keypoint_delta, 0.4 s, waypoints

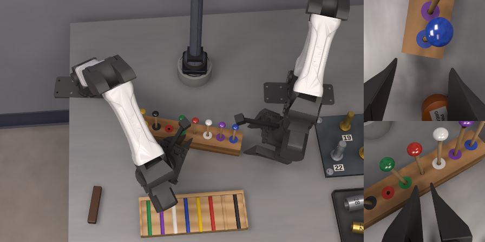R 16 1408 708, 43 66 61, 84 -5 -54, 18. L 183 1440 725, -38 92 11, 19 -4 98, 75. Camera 1488, 0 88 48, 100 0 0

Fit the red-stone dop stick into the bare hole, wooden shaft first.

R482492485511504490510498490 L528461493495503490498496489
